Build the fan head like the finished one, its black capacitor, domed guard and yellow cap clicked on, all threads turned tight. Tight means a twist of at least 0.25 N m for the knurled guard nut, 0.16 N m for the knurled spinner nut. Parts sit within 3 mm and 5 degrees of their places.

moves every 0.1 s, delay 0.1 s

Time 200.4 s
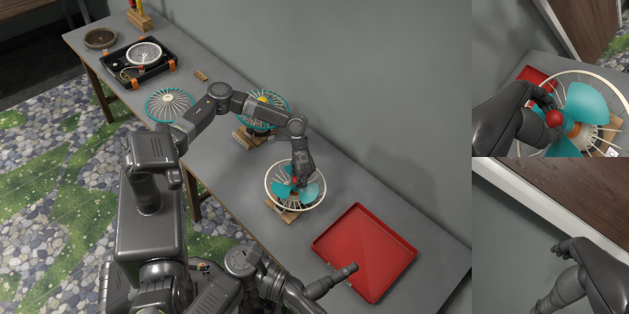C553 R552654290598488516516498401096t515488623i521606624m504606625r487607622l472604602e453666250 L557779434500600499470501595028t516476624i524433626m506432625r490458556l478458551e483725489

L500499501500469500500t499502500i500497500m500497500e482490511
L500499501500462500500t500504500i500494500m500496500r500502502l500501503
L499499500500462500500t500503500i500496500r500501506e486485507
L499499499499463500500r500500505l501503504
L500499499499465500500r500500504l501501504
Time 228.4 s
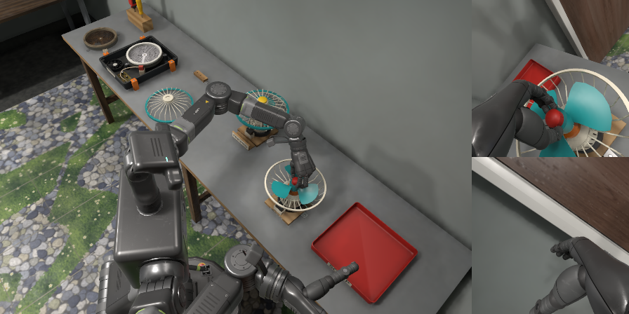C553 R552654290598488516516498401096t515488623i521606624m504606625r487607622l472604602e453666249 L557781434500600500454500589030t516477624i524432626m507431626r490458556l478458551e480725491

L499499500499461500500
L499499499499463500500t500501500i500497500r500501501l500501501e490487505
L500499499500464501500i500498500r500501504
L500499499500465500500t499500500l501502505e501489499
L500500500500464500500r500501507l501501504
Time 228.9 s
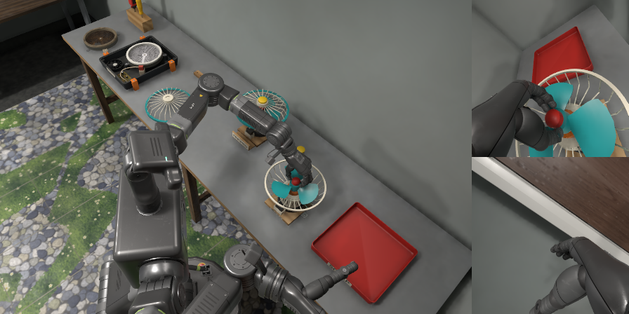C553 R552654290598488516516498401096t515488623i521606624m504606625r487607622l472604602e453665249 L557781434500600500408500540036t516479624i524428626m507428626r490459559l478460552e475719493

L501499500500463500500
L501499500500458500500r500501505l500501505
L501499500500451500500r500500502e528501484
L501499500500447499500r500500502l500501502
L502499500500445500500l500500501e540499471
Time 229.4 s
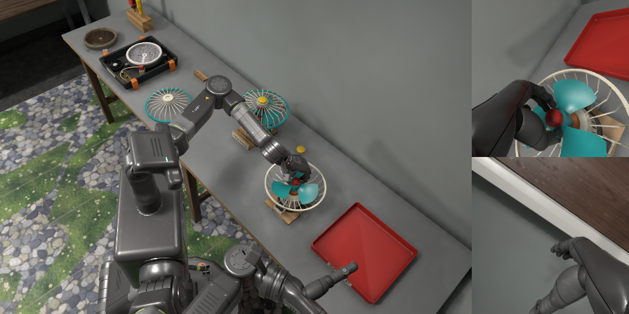C553 R552654290598488516516498401096t515488623i521606624m504606625r487607622l472604602e453666250 L557781434501600500409501459036t515479624i524427626m507427626r490460565l478461559e486719487

L502499500500445500500
L500500500501445501500
L499501499501446501500t500495500i500507500m500506500e535497462
L499500499500445501500e531482461
L500499500500454501500t500495500i500507500e523476466
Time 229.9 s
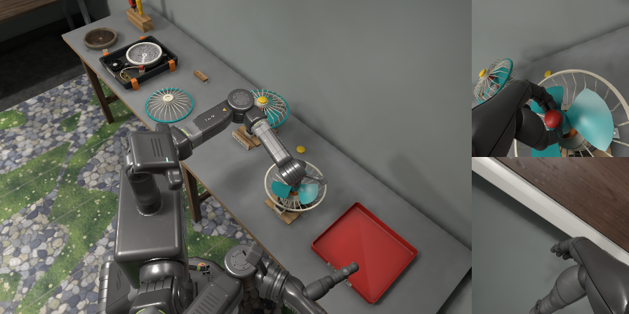C553 R552654290598488516516498401096t515488623i521606624m504606625r487607622l472604602e453666250 L557781434501600500485501401029t515476624i524432626m507431626r490460566l478461559e505717468

L499499501500468501500t500496500i500507500m500503500e515481476
L499498500500483500500t500498499i500503499m500503499
L499500500500493500500t501492498i499505498m499506497r500500498l501499499
L499499500t502486496i498507497m499508496r500500497l501499497
Lt502485496i498508497m499509496
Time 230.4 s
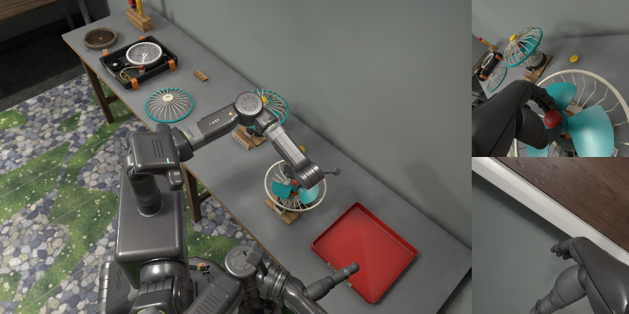C553 R552654290598488516516498401096t515488623i521606624m504606625r487607622l472604602e453666250 L557781434501600501517501401025t514474624i524435625m506433625r490460564l479461558e509712462

Lr500500497
L499499500500504500500t503478493i498512496m500512496r500500497l500500498e498493501
L499498500500510500500t503473491i498515496m500514495l500500498e497486501
L499498500500522500500t503473490i498515495r500500497l501499498e493483506
L499499501500538500500m500514494l501499498
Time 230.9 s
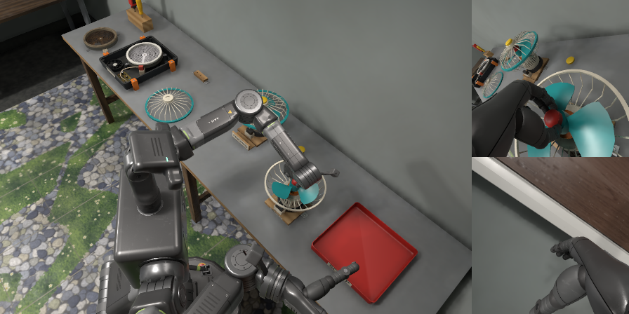C553 R552654290598488516516498401096t515488623i521606624m504606625r487607622l472604602e453665249 L557781434500600501499501400023t515472624i524435625m506434625r490460560l479460555e507708463

L499499501500548500500t502473490r500499497l500499498
L499499501500551500500l500500498
L500499501500551500500
L500499501500552500500r499499498l500499498
L500499501500545500500e469501528
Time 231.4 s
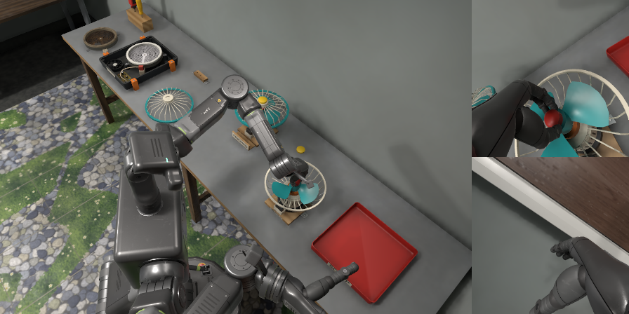C553 R552654290598488516516498401096t515488623i521606624m504606625r487607622l472604602e453666249 L557781434500600501420501440023t517473624i524436625m506434625r490459557l479459552e493706479

L500499501500533500500
L500499500499524500500t497472490m500512495r500498499
L500499499499521500500
L500499499500517499500t493473490i498516495
L500499499500512499500
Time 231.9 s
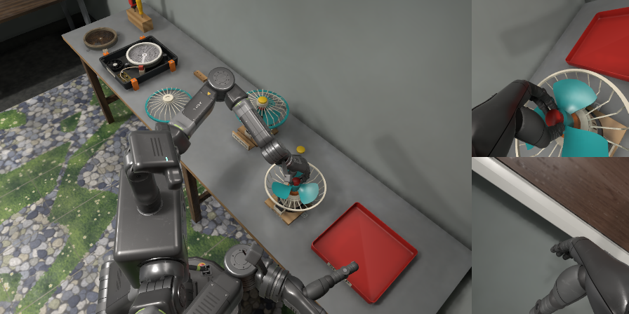C553 R552654291598488516516498401096t515488623i521606624m504606625r487607622l472604602e453666249 L557781434501600500402501482022t522473624i524435625m506436624r490457556l478458551e483707487

L500499499500509500500t491473490
L500499499500508500500e496498502
L500499499500507500500
L500499499500507500500t490473490m500510496
L500499500500507500500
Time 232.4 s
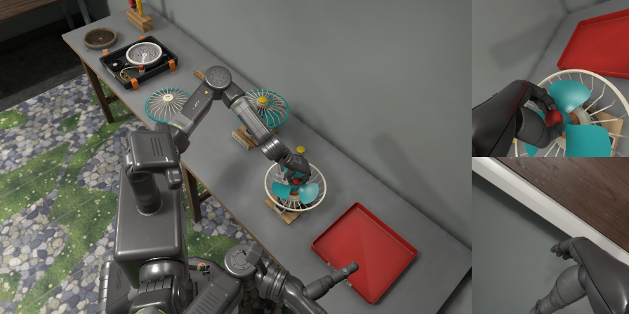C553 R552654290598488516516498401096t515488623i521606624m504606625r487607622l472604602e453666250 L557781434501600500400501495022t521472624i524436625m506436624r490457556l478458551e481707488

L500499501500508500500t489473490m500511496
L500499501500508500500
L500499501500507500500t488473489i498514495
L500500500500499500500
Lt486473489
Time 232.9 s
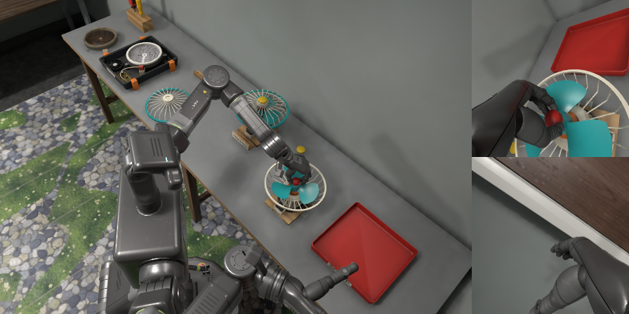C553 R552654290598488516516498401096t515488623i521606624m504606625r487607622l472604602e453666249 L557781434501600500400501501021t521472624i524437625m505435625r490457556l478458551e480707489

hold
hold
hold
L500499501500497500500t494480493i498509497m501509496
L500499501500494500500t496493498i499503499m500503499
L501499501500494500500t500501500i500499500m500499500
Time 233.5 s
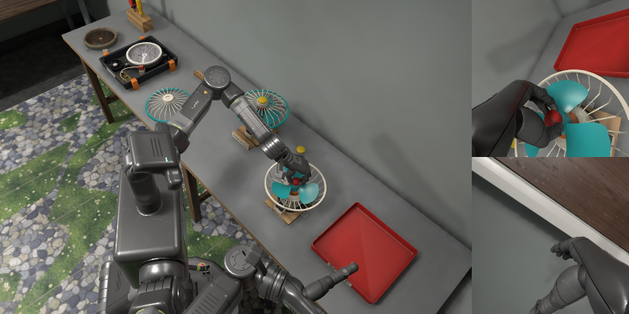C553 R552654290598488516516498401096t515488623i521606624m504606625r487607622l472604602e453666249 L557781434501600500400501495022t520473624i525436625m505434625r490457556l478458551e481707488

L500499501500495500500t500501500i500499500
L500499501t500501500i500498500m500498500
L500499501t499502500i500498500m500498500
Lt498505500i500494500m500494500r500501501l500501501
Lt496506500i499493500m501495500r500500503
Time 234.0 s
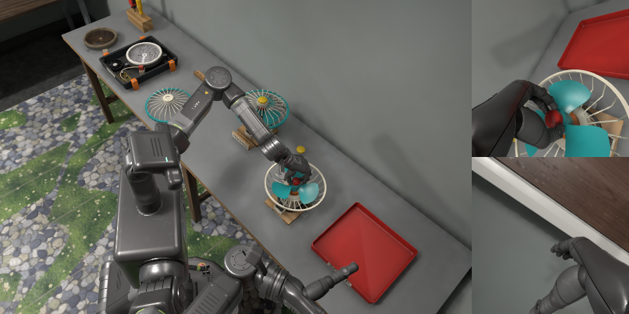C553 R552654290598488516516498401096t515488623i521606624m504606625r487607622l472604602e453666250 L557780434501600500400501491029t520476624i525433625m505431625r490457556l478458551e482707488

L500499500t496504500i499495500r500501504l501502505
Lr500502507l501501504
L500497500t498502500i500497500m500497500l501502504
L499484502t499507500i500492500m500492500r500500503l501502503
L497471508500498500500t499513500i500487500m500487500r500500502
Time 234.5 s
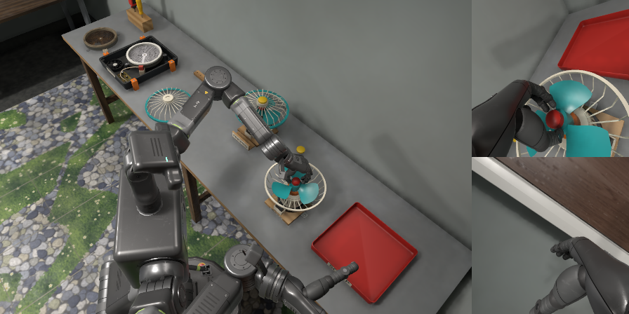C553 R552654290598488516516498401096t515488623i521606624m504606625r487607622l472604602e453666250 L557778434501600500400501491042t516482624i524425625m506425625r490459563l479461557e481706489

L491471524500494498500i500489500m500489500r500500502l500500502e474490512
L484477540500491496500i500493500
L477483548501489496500
L473487549502488495500r500501501l500499501
L471489548502488494500
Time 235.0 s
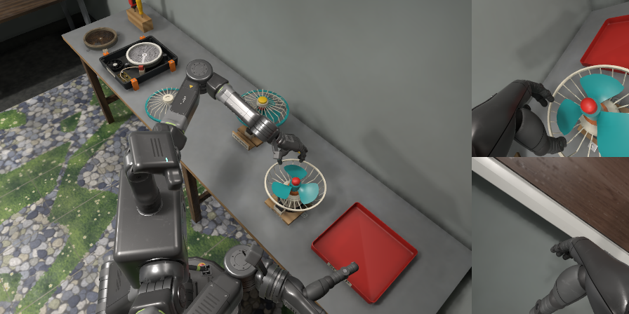C553 R552654291598488516516498401096t515488623i521606624m504606625r487607622l472604602e453666249 L548766454508600502403508475064t515493624i524414625m506414625r490459565l479461559e460708498

L469492545502489495500
L468493543503489495500
L467495543504488496500
L466496542504489496500
L465497542504489496500
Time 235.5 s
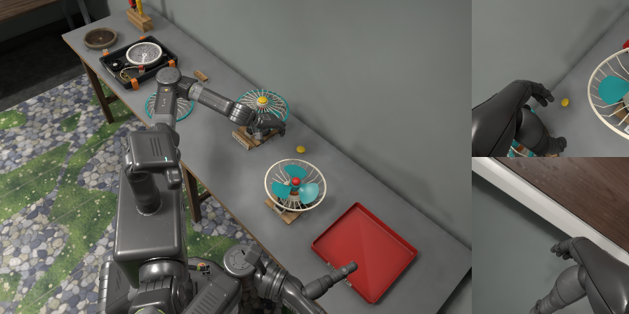C553 R552654291598488516516498401096t515488623i521606624m504606625r487607622l472604602e453666249 L531763478516598510412519456064t515493624i524414625m506414625r490460566l479461559e432723501

L464498541504488497500e453533490
L464499540504488498500
L464501539503489498500
L463502540503489499500
L463502539503488499500e465524479
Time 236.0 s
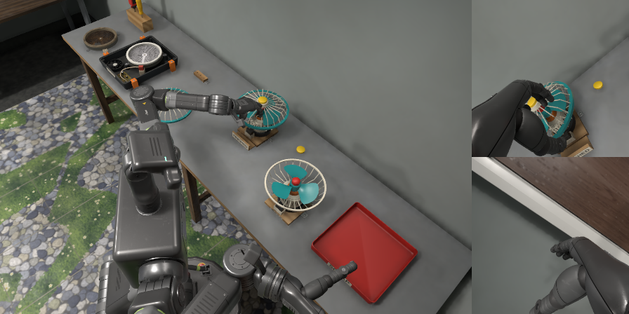C553 R552654291598488516516498401096t515488623i521606624m504606625r487607622l472604602e453666249 L508763503518596520426527439064t515493624i524414625m506414625r490460566l479461559e408739494

L462503538503488500500e468522478
L462505537503488500500e471517478
L461506538502488501500e473512479
L461506537501489501500e477511479
L462506536500489501500e480509481
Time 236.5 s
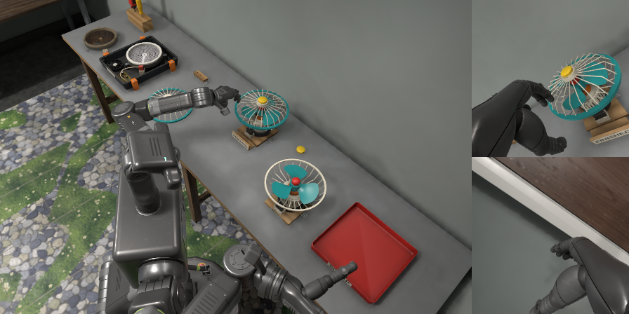C553 R552654291598488516516498401096t515488623i521606624m504606625r487607622l472604602e453665250 L489765522513596526439529426064t515493624i524414625m506414625r490460566l479461559e392748482

L461509535499488501500e482508482
L461510534499488501500e485506484
L460510535498488501500e487504486
L459511535497489501500e489503488
L459512534496489501500e491502490
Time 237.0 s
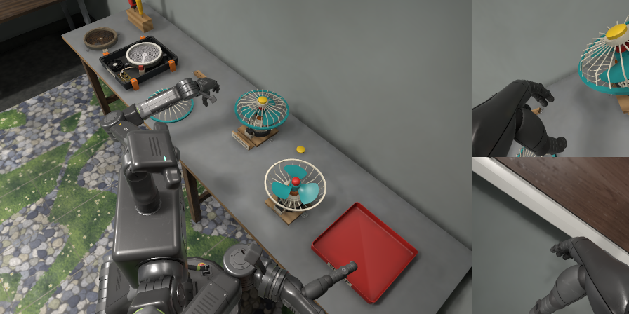C553 R552654291598488516516498401096t515488623i521606624m504606625r487607622l472604602e453665250 L467771541507597524456525414064t515493624i524414625m506414625r490460566l479461559e385751474

L459513532496489501500e494501493
L459515532495488501500e495500495
L459516531495488501500e498500498
L459516531494489501500e500500500
L458518530494489500500
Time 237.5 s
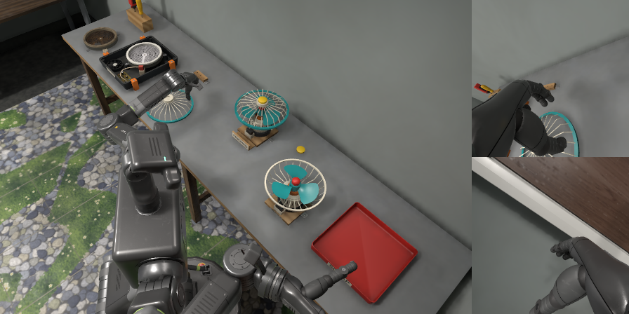C553 R552654291598488516516497401096t515488623i521606624m504606625r487607622l472604602e453665250 L443780559501599515475514404064t515493624i524414625m506414625r490460566l479461559e383751473

L460519529494489500500
L458521528494488500500
L459522526494488500500
L460523525494489500500
L465520521495490500500e511502509
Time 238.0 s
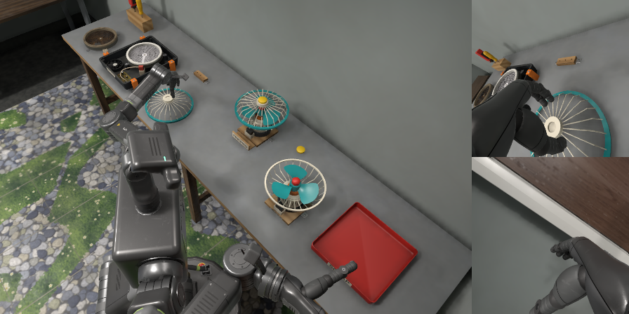C553 R552654291598488516516497401096t515488623i521606624m504606625r487607622l472604602e453665250 L421792574500600502495502400064t515493624i524414625m506414625r490460566l479461559e386749477

L474515514497493500500
L486508507499496500500
hold
hold
hold
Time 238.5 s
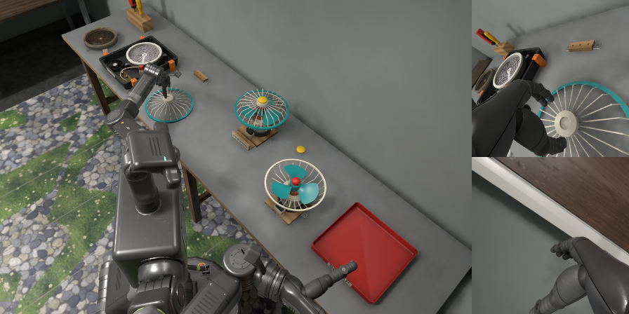C553 R552654291598488516516498401096t515488623i521606624m504606625r487607622l472604602e453666250 L413797578501600499502499400064t515493624i524414625m506414625r490460566l479461559e389750479

hold
hold
L502499500
L503498499
hold
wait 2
